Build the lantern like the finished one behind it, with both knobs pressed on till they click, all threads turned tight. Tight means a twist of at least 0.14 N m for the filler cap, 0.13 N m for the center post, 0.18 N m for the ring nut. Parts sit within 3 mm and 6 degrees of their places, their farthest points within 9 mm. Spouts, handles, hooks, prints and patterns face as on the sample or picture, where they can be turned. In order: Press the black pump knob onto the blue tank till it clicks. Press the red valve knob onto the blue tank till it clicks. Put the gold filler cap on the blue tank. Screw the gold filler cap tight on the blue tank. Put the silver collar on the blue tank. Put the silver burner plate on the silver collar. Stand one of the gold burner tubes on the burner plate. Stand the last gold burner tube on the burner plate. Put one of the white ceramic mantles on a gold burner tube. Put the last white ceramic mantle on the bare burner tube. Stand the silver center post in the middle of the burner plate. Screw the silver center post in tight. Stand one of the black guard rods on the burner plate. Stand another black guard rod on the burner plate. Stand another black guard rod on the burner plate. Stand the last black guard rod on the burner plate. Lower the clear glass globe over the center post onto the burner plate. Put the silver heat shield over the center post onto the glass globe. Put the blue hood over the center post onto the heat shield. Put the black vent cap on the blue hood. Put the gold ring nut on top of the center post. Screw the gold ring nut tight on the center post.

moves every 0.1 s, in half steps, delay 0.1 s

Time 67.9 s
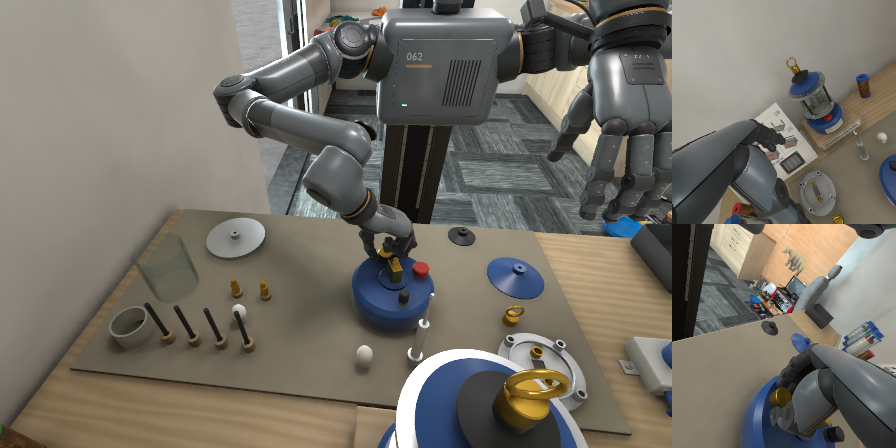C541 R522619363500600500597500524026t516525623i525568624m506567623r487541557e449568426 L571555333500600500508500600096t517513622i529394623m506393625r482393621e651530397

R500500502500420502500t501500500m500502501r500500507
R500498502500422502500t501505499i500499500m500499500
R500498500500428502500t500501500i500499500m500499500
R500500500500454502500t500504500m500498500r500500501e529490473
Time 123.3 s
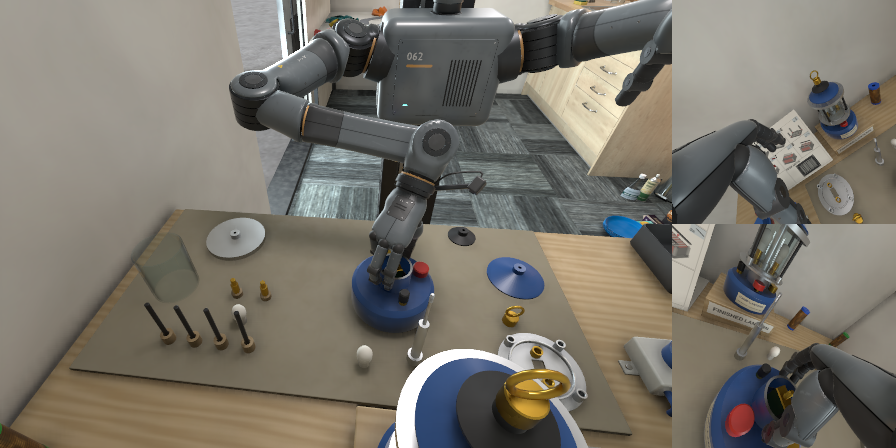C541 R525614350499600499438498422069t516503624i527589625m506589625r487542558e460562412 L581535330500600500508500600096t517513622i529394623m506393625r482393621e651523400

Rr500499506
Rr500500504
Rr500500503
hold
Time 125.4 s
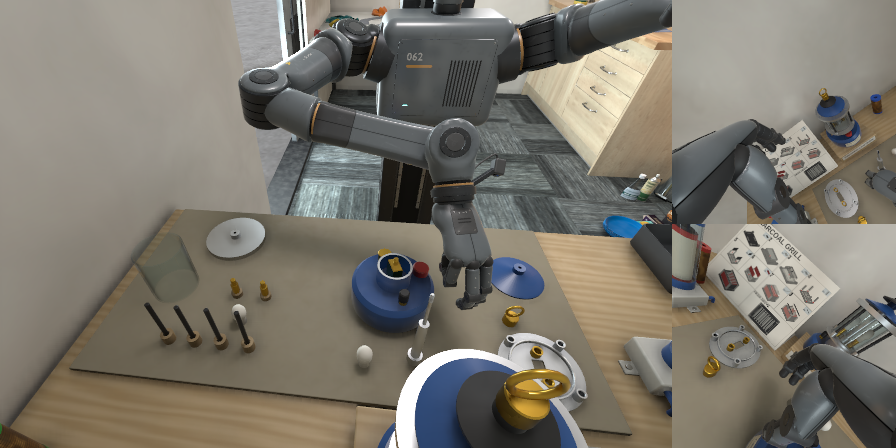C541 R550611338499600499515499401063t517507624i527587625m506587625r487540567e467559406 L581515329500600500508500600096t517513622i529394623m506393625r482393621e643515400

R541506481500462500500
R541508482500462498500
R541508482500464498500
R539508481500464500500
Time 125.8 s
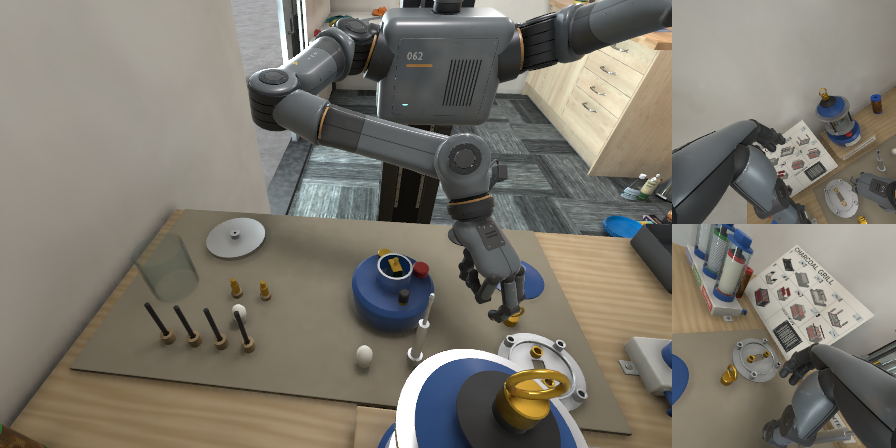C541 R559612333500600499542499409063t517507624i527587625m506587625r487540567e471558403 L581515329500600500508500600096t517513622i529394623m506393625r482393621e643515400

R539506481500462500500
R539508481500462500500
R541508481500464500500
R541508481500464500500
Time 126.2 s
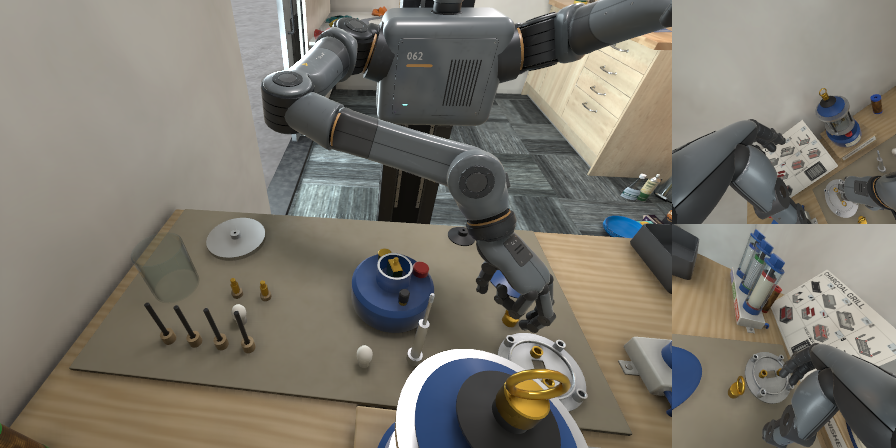C541 R568614329500600500566500425063t517507624i527587625m506587625r487540567e478558400 L581515329500600500508500600096t517513622i529394623m506393625r482393621e643514400

R539514481500462500500
R537522483500464500500
R526530488500476500500
R513534493498488500500e522512497
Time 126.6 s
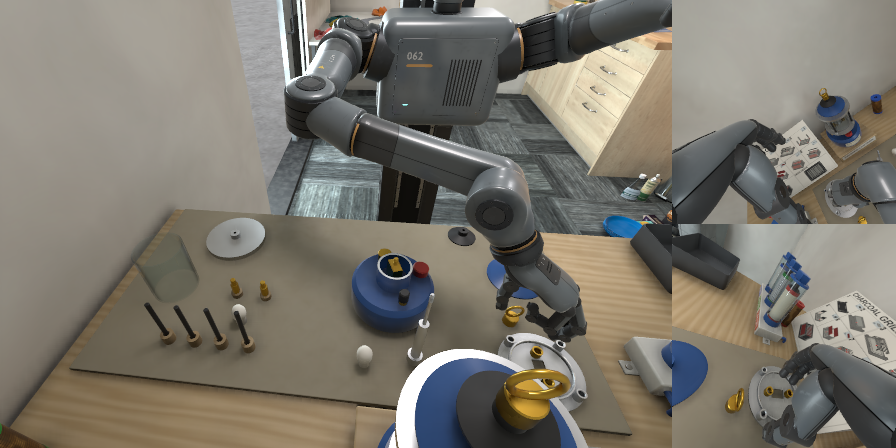C541 R577618325500600500584500446063t517507624i527587625m506587625r487540567e489560396 L581515329500600500508500600096t517513622i529394623m506393625r482393621e643514400

R504524499
hold
R498500500500500500500
hold
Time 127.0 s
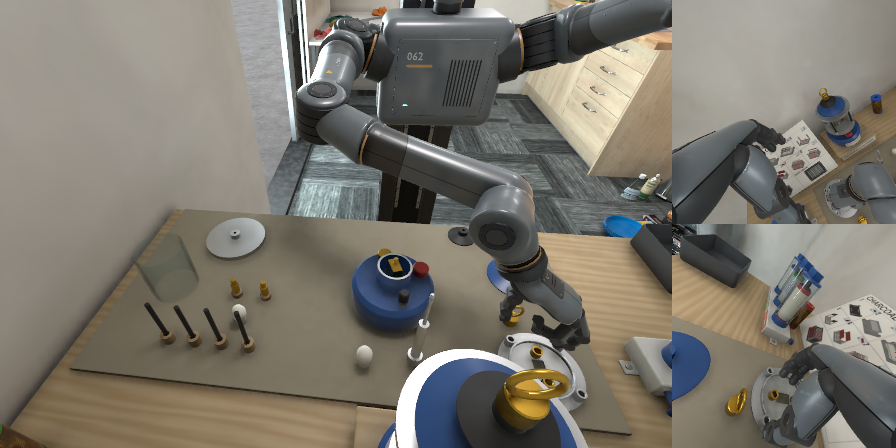C541 R578623324500600500587500450063t517507624i527587625m506587625r487540567e492561396 L581515329500600500508500600096t517513622i529394623m506393625r482393621e643515400

hold
hold
hold
hold
R500514498500496500500
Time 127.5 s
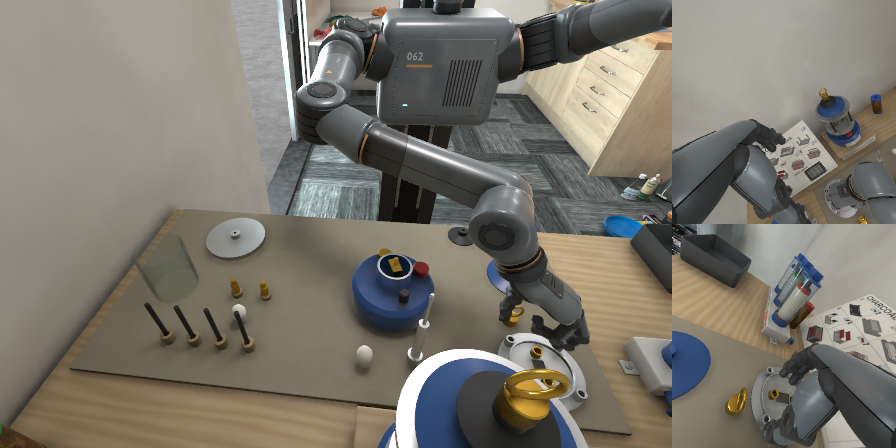C541 R578623324500600500587500450063t517507624i527587625m506587625r487540567e492561396 L581515329500600500508500600096t517513622i529394623m506393625r482393621e643515400

R499530494500494500500
R499538494500494500500 L500500500
R499538494500496500500i500499500m500499500
R500534498
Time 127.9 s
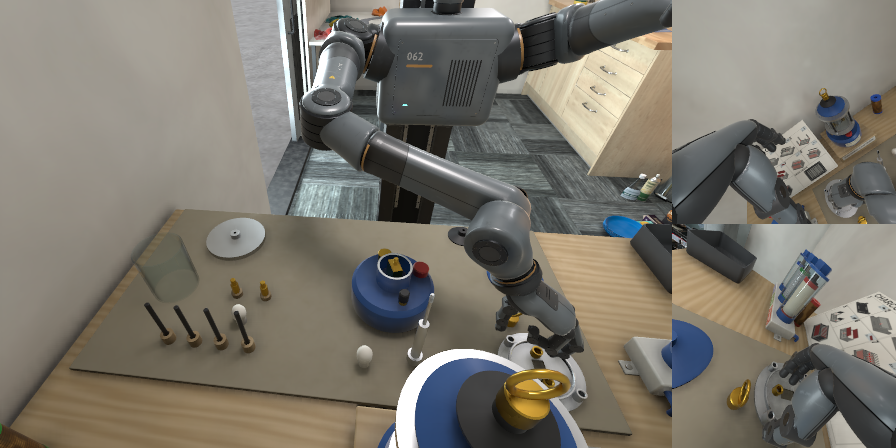C541 R578629323500600500589500454063t517507624i527587625m506587625r487540567e494564396 L581515329500600500508500600096t517513622i529394623m506393625r482393621e643515400

R500524500
R500512500t500501500
hold
R500500500
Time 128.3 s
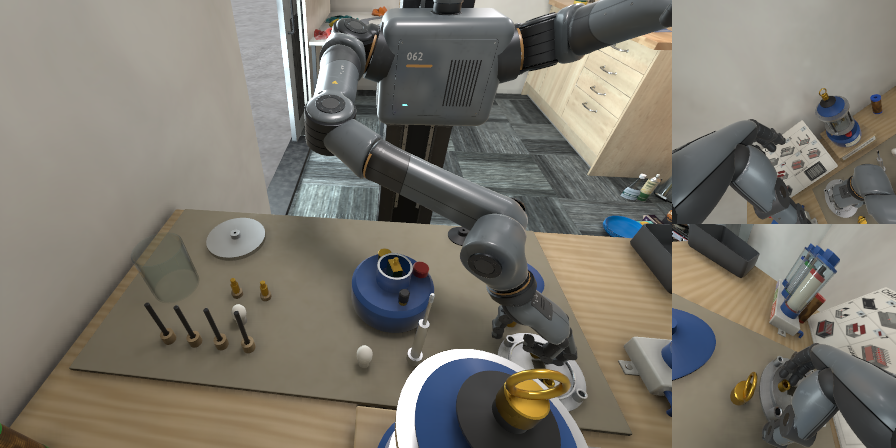C541 R578634323500600500589500454062t517507624i527586625m506586625r487540567e496567396 L581515329500600500508500600096t517513622i529394623m506393625r482393621e643515400

Rt500503500i500497500m500497500
Rt500505500i499495500m500495500
Rt500505500i499495500m500495500
Rt500505500i500495500m500495500
Rt500504500i500495500m500500499
Rt500499500i500499500m500501500
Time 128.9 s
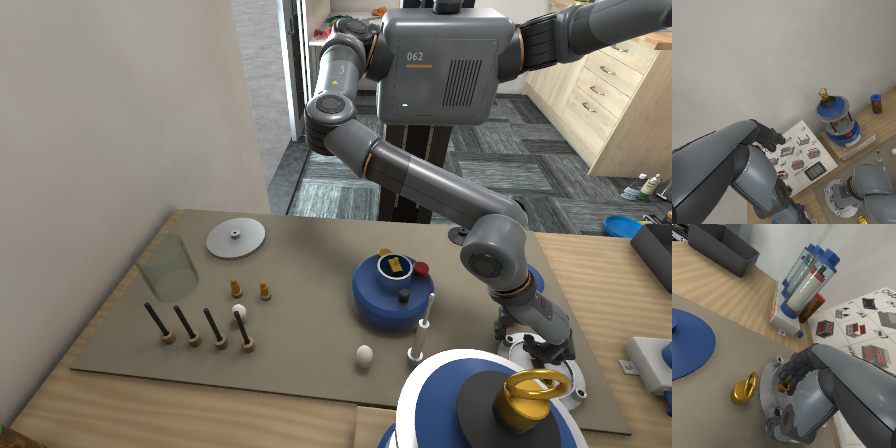C541 R578634323500600500589500454052t517512624i527580625m506581625r487540567e496567396 L581515329500600500508500600096t517513622i529394623m506393625r482393621e643515400

Rt501508499i500497499m500496499r500500499
Rt501517498i499493499m500491499r500500497
Rt502525496i499489499m500487498
R500500500i499489499m500489498r500500497
Rt502524495i499487498m500487497r500500497
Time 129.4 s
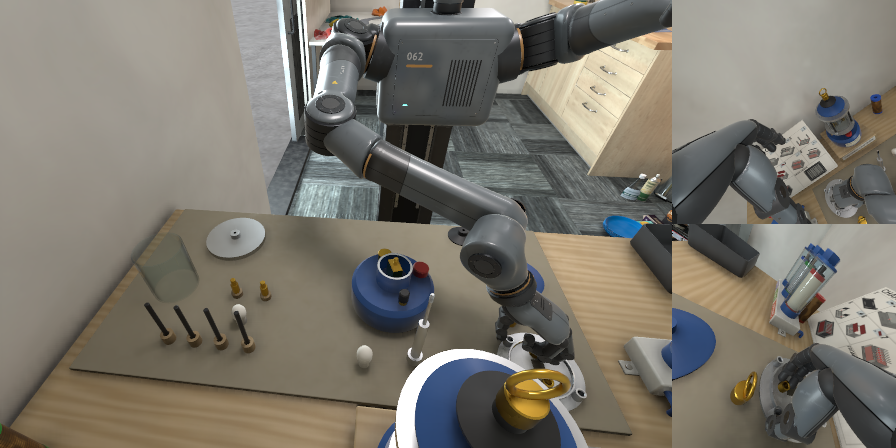C541 R578634323500600500589500454048t517515623i526579624m506579625r487540564e496567396 L581515329500600500508500600096t517513622i529394623m506393625r482393621e643515400

Rr500500497
Rr500500497
Rr500500497
hold
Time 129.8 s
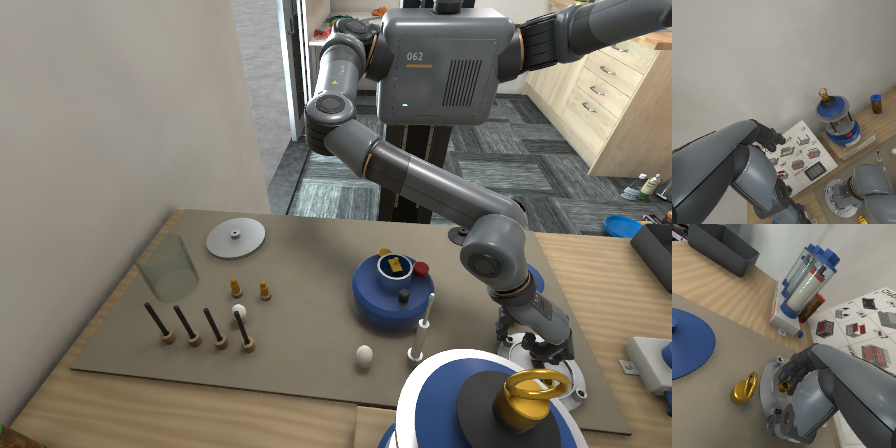C541 R578634323500600500589500454048t517515623i526579624m506579624r487540561e496567396 L581515329500600500508500600096t517513622i529394623m506393625r482393621e643515400

Rr500501497
hold
R500498502
R500480502r500501499
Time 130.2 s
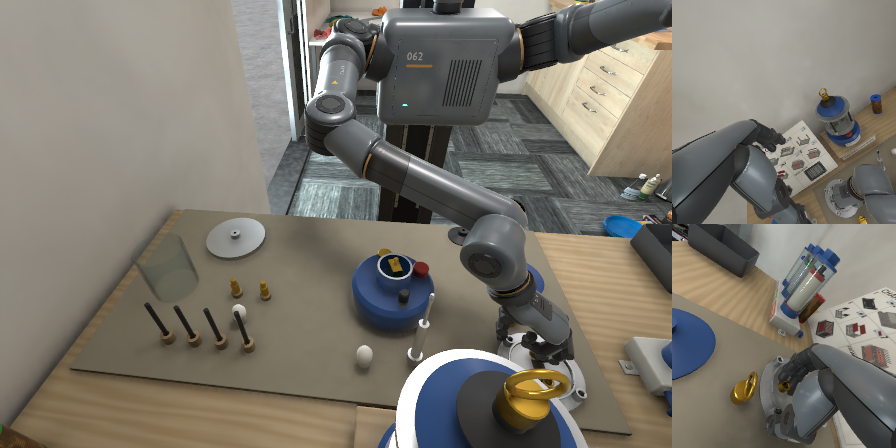C541 R578634323500600500589500454048t517515623i526579624m506579624r487541557e496567396 L581515329500600500508500600096t517513622i529394623m506393625r482393621e643515400

R500458500
R500432500e487466497
R495416503t502523496i499488499m500486497r500501499e481454496
R484404512500496500500e467454501
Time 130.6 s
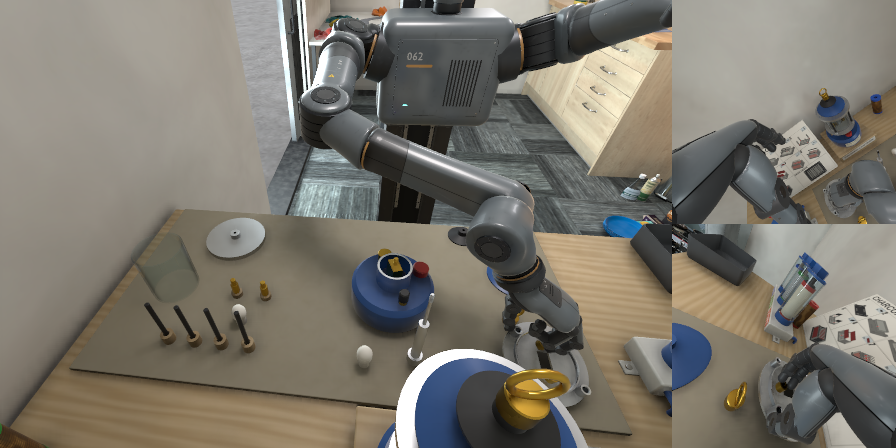C541 R578623323500600500589500454044t517518623i526577624m506579625r487542557e494563396 L581515329500600500508500600096t517513622i529394623m506393625r482393621e643515400

R466406520500494498500e450458507
R443426531498492498500e430468518
R424448544498488500500e416480529
R413468550498486500500e410486539
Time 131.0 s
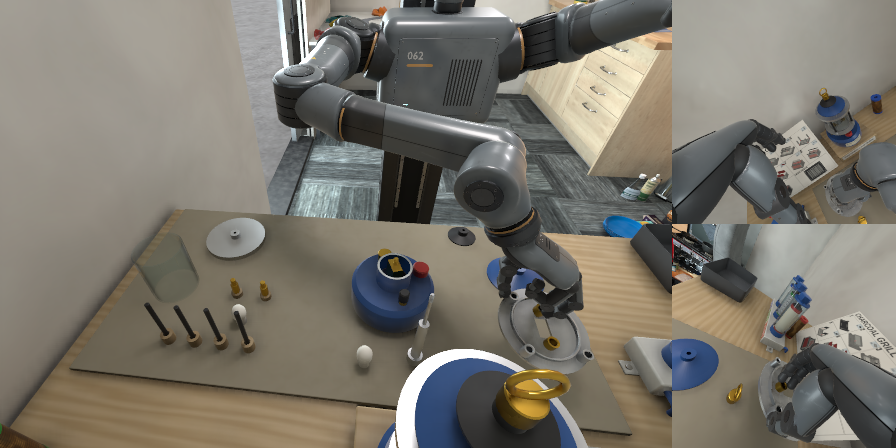C541 R569606328500600498591499459043t517518623i526578625m506579626r486543556e484555397 L581515329500600500508500600096t517513622i529394623m506393625r482393621e643514400

R409480551498486500500e410486547
R409484551498486500500
R409482551498486500500
R408484554498484500500
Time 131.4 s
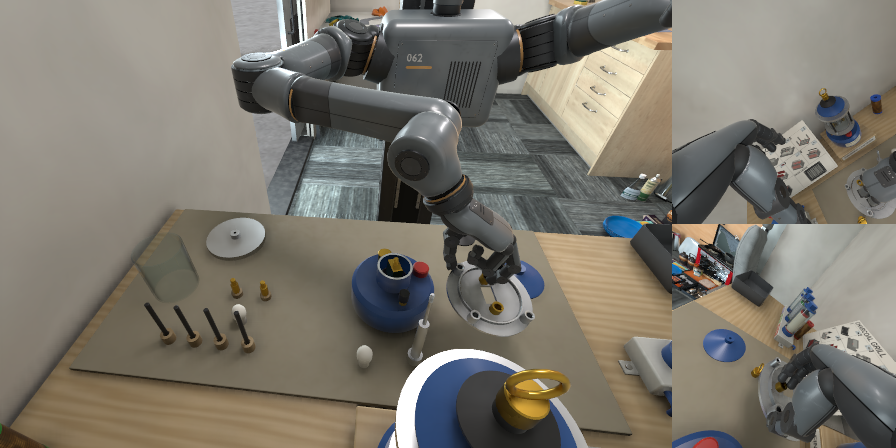C541 R550601339500600496595498468043t517518623i526578625m506579626r486543556e465552407 L581515329500600500508500600096t517513622i529394623m506393625r482393621e643515400

R410484553498484500500
R409484551498486500500e440484569
R409486549498486500500e445478574
R418494545498486498500e454482570
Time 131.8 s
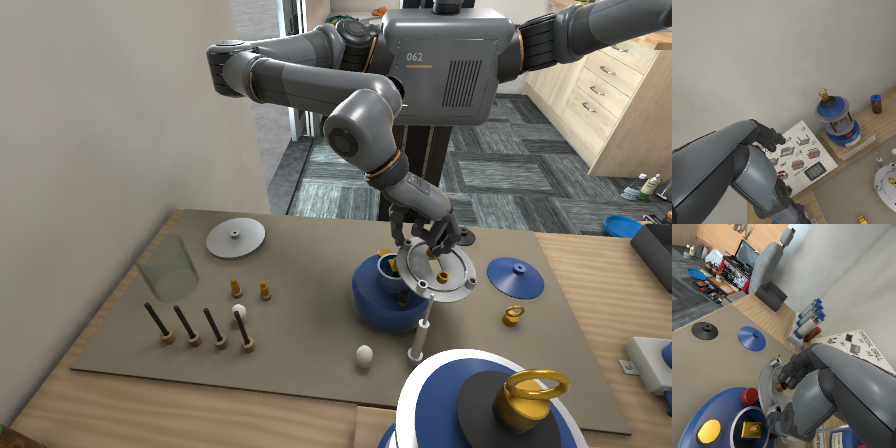C541 R530597350500600493598498479043t517518623i526578625m506579626r486543556e450549422 L581515329500600500508500600096t517513622i529394623m506393625r482393621e643515400

R431504540500488500500
R454518525
R480530511500498500500
R496522501
